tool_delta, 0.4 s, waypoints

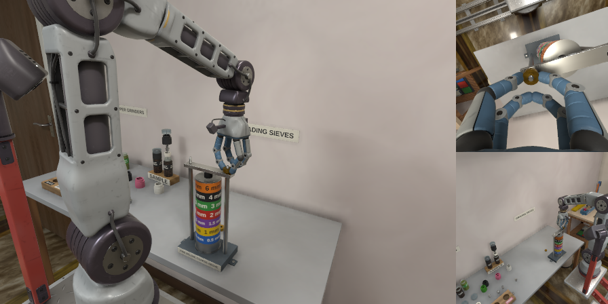R 19 278 700, 0 100 0, -71 0 70, 20, tips 18 -19 146, 18 17 146, -18 5 142, -18 -5 142. Base. Camera 599, 1 32 95, 100 -3 0

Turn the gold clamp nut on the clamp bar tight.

R508487500500500609485t500533482i500457471m500470479r500531479 B500500500
